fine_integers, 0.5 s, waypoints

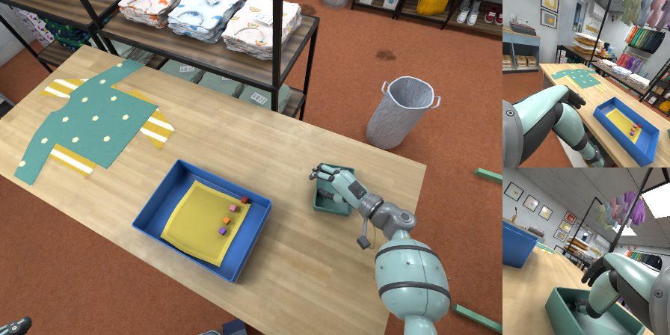R 579 -632 28, 58 34 -74, 73 20 66, 33, tips 20 25 122, 24 72 125, 6 74 125, -10 40 66. L 375 -25 247, 21 -72 -66, -95 -32 5, 96, tips 15 12 123, 21 -106 124, 4 -106 125, -13 -107 122. Camera 334 -405 720, 46 -8 -89, -30 -95 -7
57855,-63169,2848,15601,21914,9484,3347,1962,2480,12224,2395,7225,12499,621,7429,12506,-991,4039,6570,37533,-2459,24669,20220,-14184,8744,9600,1502,1197,12309,2112,-10563,12425,397,-10617,12530,-1256,-10691,12154

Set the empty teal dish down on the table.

58517,-63502,3002,15634,21984,9414,5515,1845,222,12442,2423,7220,12491,611,7292,12586,-992,4050,6533,37587,-2533,24655,20223,-14187,8739,9600,1501,1196,12309,2112,-10563,12425,397,-10617,12531,-1256,-10691,12154
